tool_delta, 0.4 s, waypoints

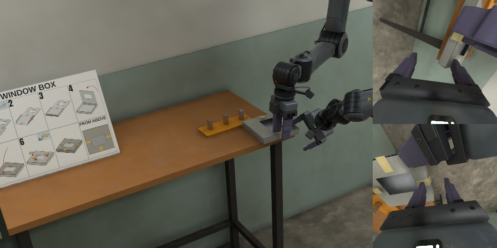R 240 873 1608, -10 99 -4, 38 0 -93, 46. L 312 911 1642, -48 67 57, -43 -75 51, 86. Base. Camera 1709, -4 45 89, 100 9 0

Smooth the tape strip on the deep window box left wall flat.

R500502500500500500500 L500499501501500500499 B500500500
